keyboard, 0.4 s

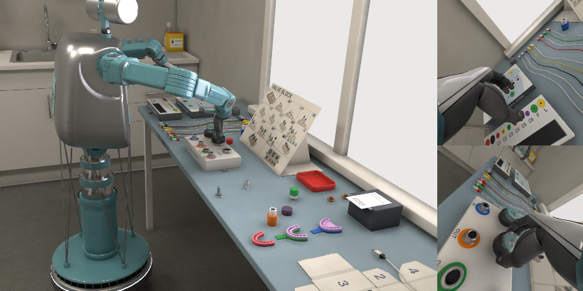R 21 636 1744, 0 100 -1, -1 1 100, 52, tips 16 14 124, 24 81 125, 6 80 125. L -210 550 2252, 0 100 0, -93 0 -37, 54, tips 15 -12 124, 24 -81 125, 6 -81 125. Base. Camera 716, 1 36 93, 100 -3 0

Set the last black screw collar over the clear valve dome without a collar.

R> a1 e25 x15
